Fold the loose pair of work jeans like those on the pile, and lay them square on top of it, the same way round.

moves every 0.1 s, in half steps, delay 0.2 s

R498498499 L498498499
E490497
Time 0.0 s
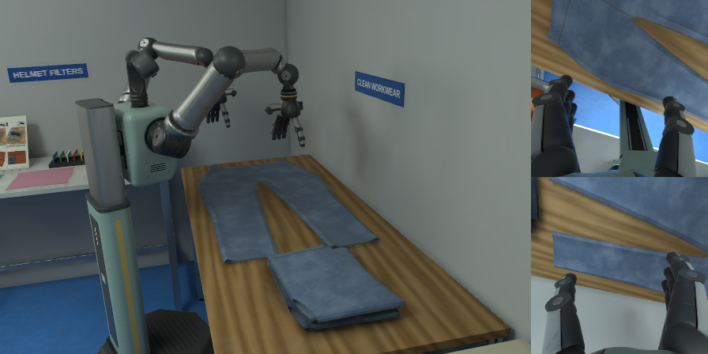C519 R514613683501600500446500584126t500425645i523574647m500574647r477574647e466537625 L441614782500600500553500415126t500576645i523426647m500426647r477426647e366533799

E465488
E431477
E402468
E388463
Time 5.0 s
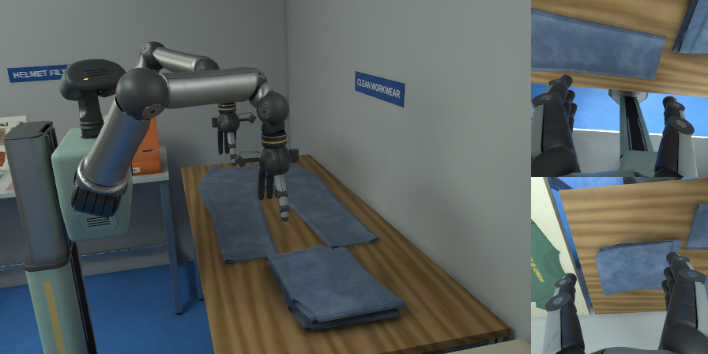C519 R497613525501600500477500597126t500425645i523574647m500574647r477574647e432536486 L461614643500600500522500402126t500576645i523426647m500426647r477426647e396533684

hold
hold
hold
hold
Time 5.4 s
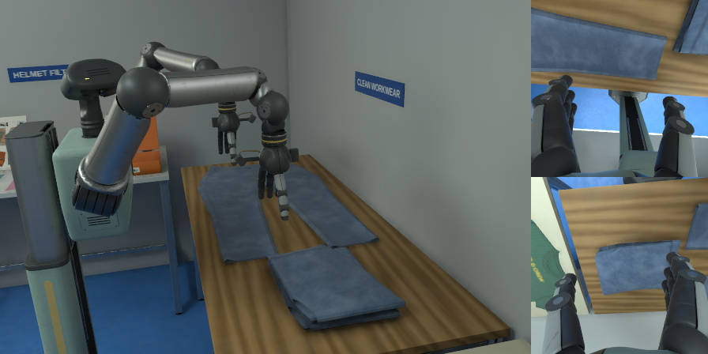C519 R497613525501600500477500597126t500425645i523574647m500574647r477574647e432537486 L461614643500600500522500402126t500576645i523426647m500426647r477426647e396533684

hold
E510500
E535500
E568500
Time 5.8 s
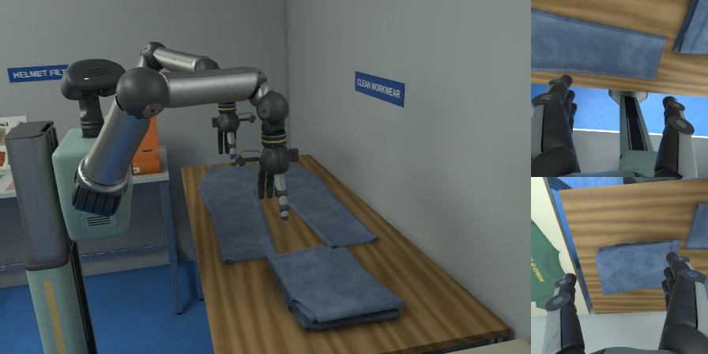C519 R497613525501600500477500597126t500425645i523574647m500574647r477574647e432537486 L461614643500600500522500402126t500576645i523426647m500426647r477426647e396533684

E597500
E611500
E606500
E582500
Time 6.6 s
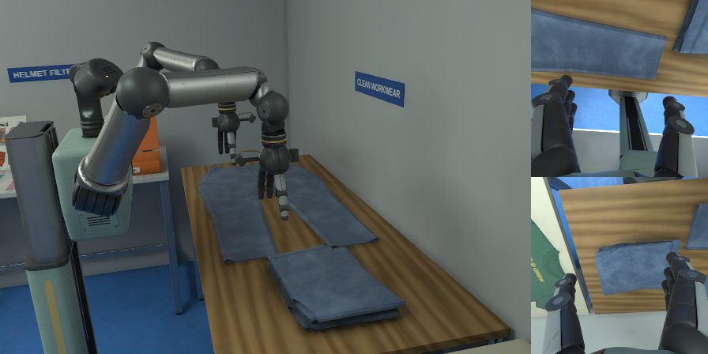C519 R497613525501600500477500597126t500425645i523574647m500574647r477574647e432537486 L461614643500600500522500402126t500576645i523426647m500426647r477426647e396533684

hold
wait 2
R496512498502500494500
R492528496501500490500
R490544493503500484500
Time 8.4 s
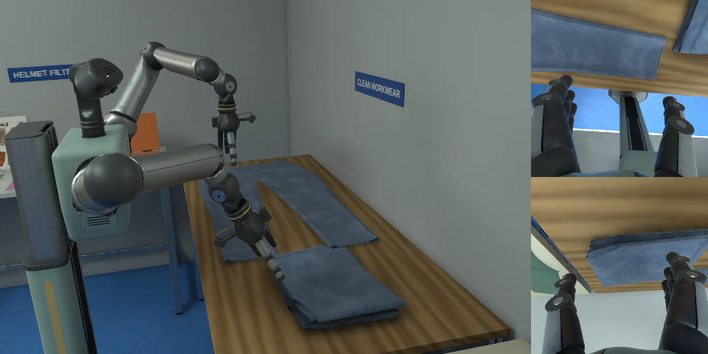C519 R492653520549586512477500597126t500425645i523574647m500574647r477574647e422575449 L461614643500600500522500402126t500576645i523426647m500426647r477426647e396533684

R488560495505500476500
R488558497505498478500e435680475
R490554499505498480500e415682492
R490554495505500480500e388662510
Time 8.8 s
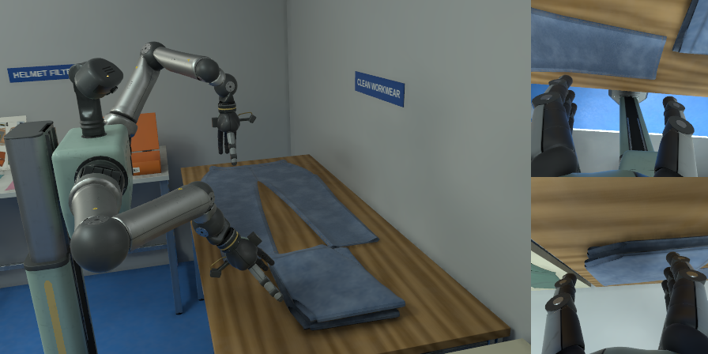C519 R491665519562577515477500597126t500425645i523574647m500574647r477574647e416596443 L461614643500600500522500402126t500576645i523426647m500426647r477426647e396533684

R490556497505500478500e363638525
R490552493503502480500e360620541
R492540492503502482500e377606556
R496524496501500488500e418572548
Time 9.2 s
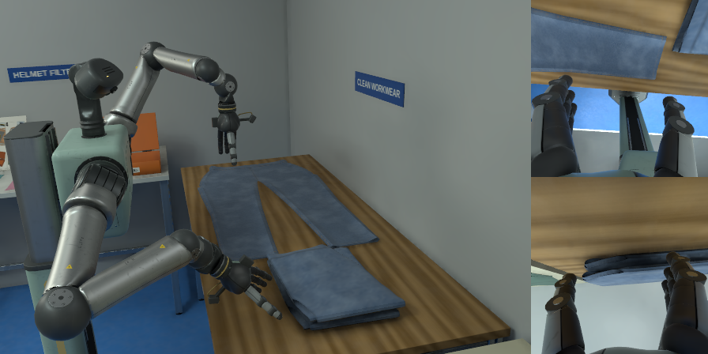C519 R489678518573566517477500597126t500425645i523574647m500574647r477574647e385638447 L461614643500600500522500402126t500576645i523426647m500426647r477426647e396533684

Re465534526
hold
R498498502
hold
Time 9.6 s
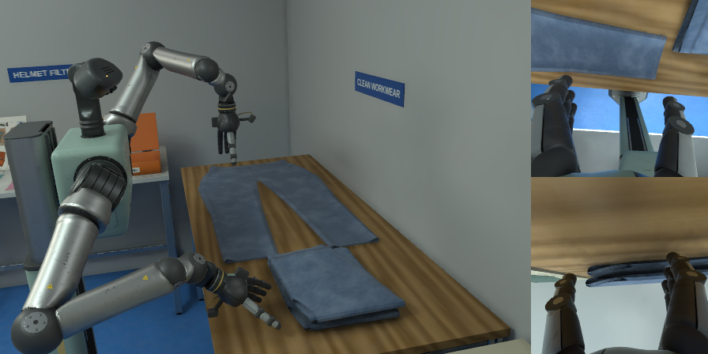C519 R489681517577562518477500597126t500425645i523574647m500574647r477574647e375647453 L461614643500600500522500402126t500576645i523426647m500426647r477426647e397533684

hold
hold
R496496502
R496496504
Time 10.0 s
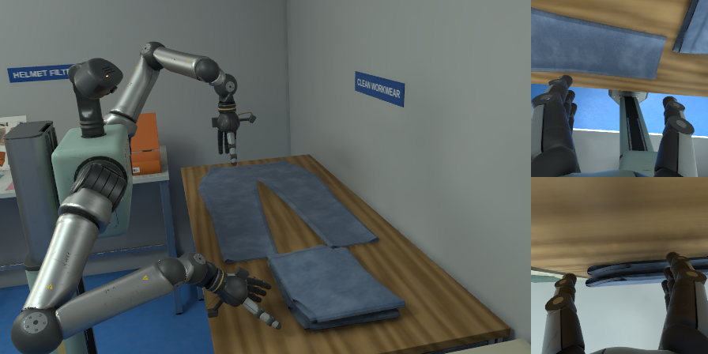C519 R489681517577562518477500597126t500425645i523574647m500574647r477574647e375647453 L461614643500600500522500402126t500576645i523426647m500426647r477426647e397533684

R496496502
hold
hold
R498484500498498498500t500501500i500499500m500499500r500499500 L498504508500494500500t500499500i500501500m500501500r500501500
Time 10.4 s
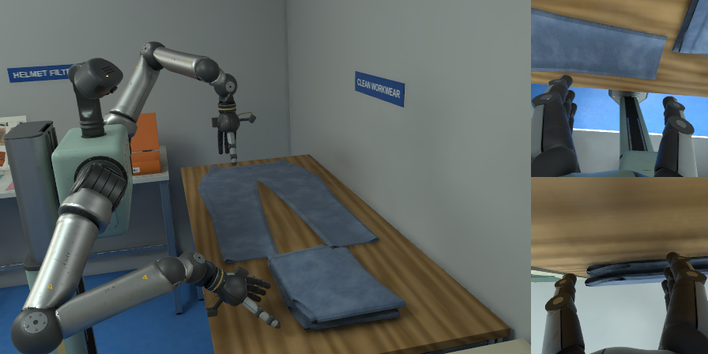C519 R488681517576562518477500597126t500425645i523574647m500574647r477574647e375647453 L461614643500600500522500402126t500576645i523426647m500426647r477426647e397533684

R500470500496496498500t500503502i500498501m500498501r500498501 L501506516500490500500t500496502i500502501m500502501r500502501
R500478502t500501500i500499500m500499500r500499500e514504499 L501504514500492500500t500499500i500501500m500501500r500501500
R500490502e497544526
Re490560541
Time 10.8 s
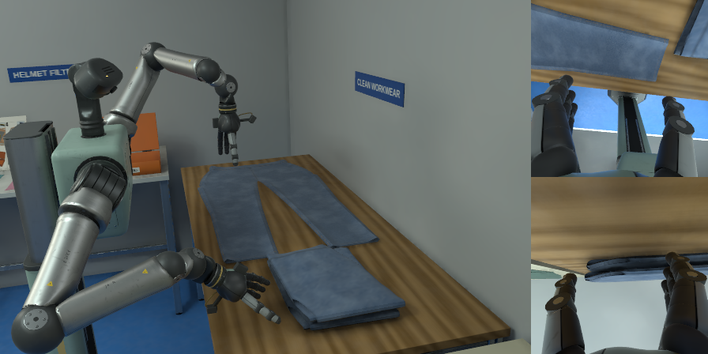C519 R489677517577562518475502597126t500426646i523572647m500572647r477572647e377646452 L462615645500600500527500404126t500574646i523427647m500427647r477427647e397534685

Re490560547
Re493560550
Re499558552
R498496500t500502500i500498500m500498500r500498500e505558554 L498502504t500498500i500502500m500502500r500502500
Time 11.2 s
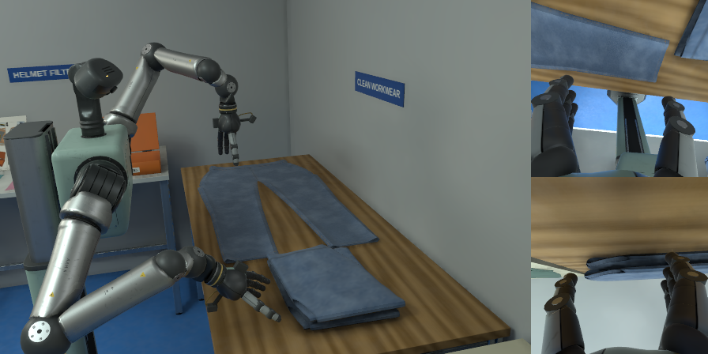C519 R489677517577561518476502597126t500426645i523572647m500572647r477572647e375655459 L462615645500600500527500404126t500574645i523427647m500427647r477427647e397534685

R502480502498498498500t500503501i500499500m500499500r500499500e525518511 L501506512500494500500t500497502i500502501m500502501r500502501
R504468502494496498500t500500499i500500499m500500499r500500499e541482474 L503508518500486500500t500499500i500500499m500500499r500500499
R506464500494496498500t500501500i500500499m500500499r500500499e559518515 L503510520500484500500t500499500i500501500m500501500r500501500
R510460499494494498500t500505502i500497501m500497501r500497501e579556556 L503512526500482498500t500494502i500503501m500503501r500503501
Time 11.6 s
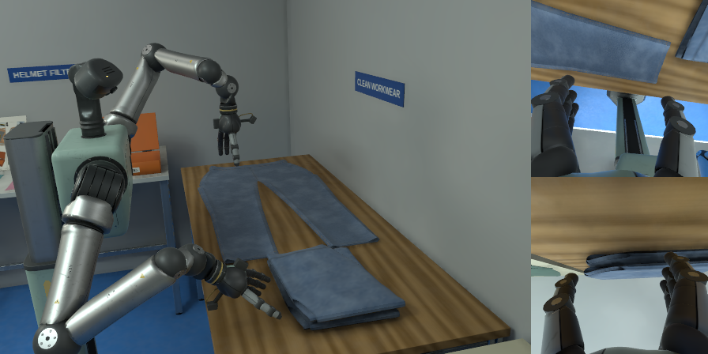C519 R489675517577561518474503597126t500428646i523571647m500571647r477571647e376664467 L462616646500600500530500405126t500573646i523429647m500429647r477429647e397535685

R516454501494494498500t500502500i500497500m500497500r500497500e589522521 L506516536500478498500t500499499i500502500m500502500r500502500
R520454503490492499500t500504499i500495500m500495500r500495500e580460458 L508518540500476500500t500497499i500504500m500504500r500504500
R522460503486490499500t500502499e565430431 L508518538500474500500
R532466504484488497500t500502499i500496500m500496500r500496500e559418431 L506518538500472500500t500497499i500504499m500504499r500504499
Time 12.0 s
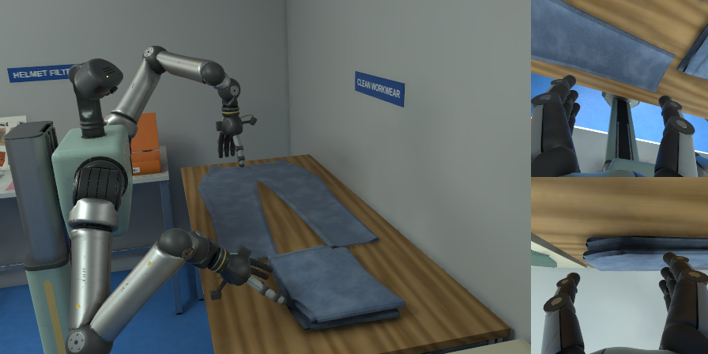C519 R493664518577561519469510595119t500431646i523568647m500568647r477568647e394666468 L464620654500600500546500411121t500570646i523432647m500432647r477432647e397538689

R548470508484486495500t500503500i500497500m500497500r500497500e559410439 L506518540500472500500t500497500
R561474513482486495500i500495500m500495500r500495500e565406447 L508520540500474500500t500497500i500504500m500504500r500504500
R571476514482486497500t500503500e572410460 L508520540500474500500t500497500i500503500m500503500
R575478514482484497500t500503500i500495500m500495500r500495500e571438486 L508520540500474498500t500497500i500504500m500504500r500504500
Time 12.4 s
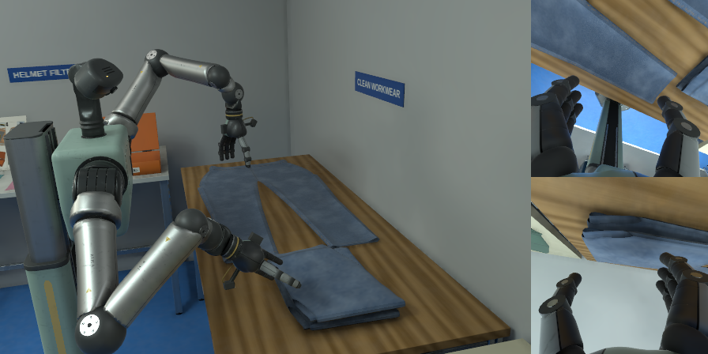C519 R503658519577561518461523589112t500434645i523563647m500563647r477563647e408646454 L466624662500600499563500423113t500566645i523436646m500436646r477436646e398541693

R575480514484484495500t500503500i500496500m500496500r500496500 L508518538500474498500t500497500
R571480512484484495500t500506500i500495500m500495500r500495500 L506518538500474500500t500497500i500505500m500505500r500505500
R565484509484486495500t500503499i500495500m500495500r500495500 L506518538502474500500t500497500
R556486503482484497500t500506499i500495500m500495500r500495500 L508520538502474500500t500497499i500505500m500505500r500505500
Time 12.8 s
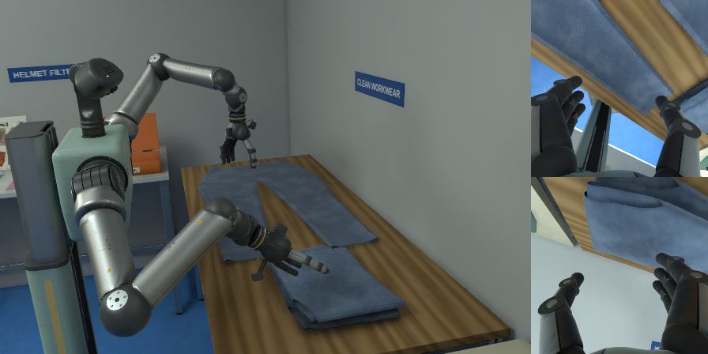C519 R518655522577561518453534582104t500437645i523559647m500559647r477559647e419638453 L468628669500600499576499435106t500563645i523440646m500440646r477440647e398544696

R548488494480482501500t500507499i500495500m500495500r500495500 L508518540500474500500t500497499i500503500m500503500
R545486480478482505500t500510500i500495500m500495500r500495500e540466506 L506518540500472500500t500497500i500504500m500504500r500505500
R546488466478482507500i500495500m500495500r500495500e534450496 L506518538500472500500t500496500i500503500m500503500r500503500
R544488456478482505500t500509500i500495500m500495500r500495500e528452497 L508520538500474500500t500496500i500505500m500505500r500504500
